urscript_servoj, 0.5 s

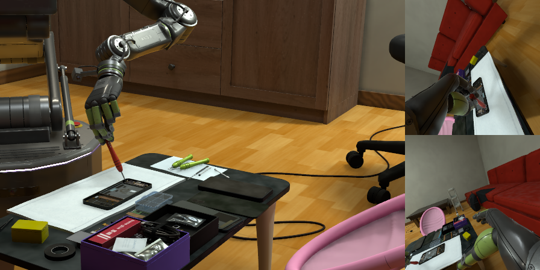R joints 30 38 -24 82 101 -42 1, 579 -169 519, 6 86 -50, 97 6 22, 96, tips 15 -12 123, 21 106 124, 4 106 125, -13 107 122, -28 104 102. L joints 23 53 -52 112 14 -46 23, 477 226 374, 32 21 -92, -80 58 -15, 0, tips 13 -42 124, 25 -57 127, 6 -50 124, -11 -43 56, -22 -42 51. Torso joints 13. Camera 1878 70 796, -93 25 -28, 25 97 2
servoj([0.5162, 0.6590, -0.4253, 1.4277, 1.7581, -0.7277, 0.0161]) # right
rq_move(0) # right
set_thumb([0.015, -0.012, 0.123]) # right
set_index([0.021, 0.106, 0.124]) # right
set_middle([0.004, 0.106, 0.125]) # right
set_ring([-0.013, 0.107, 0.122]) # right
set_little([-0.028, 0.104, 0.102]) # right
servoj([0.4078, 0.9207, -0.9109, 1.9475, 0.2390, -0.8014, 0.4001]) # left
rq_move(255) # left
set_thumb([0.013, -0.042, 0.124]) # left
set_index([0.025, -0.057, 0.127]) # left
set_middle([0.006, -0.050, 0.124]) # left
set_ring([-0.011, -0.043, 0.056]) # left
set_little([-0.022, -0.042, 0.051]) # left
set_torso([0.013])

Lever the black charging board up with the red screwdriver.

servoj([0.3907, 0.9207, -0.9066, 1.9511, 0.2061, -0.7907, 0.4081]) # left
set_thumb([0.016, -0.053, 0.120]) # left
set_index([0.023, -0.049, 0.124]) # left
set_middle([0.006, -0.048, 0.123]) # left
set_ring([-0.011, -0.044, 0.056]) # left
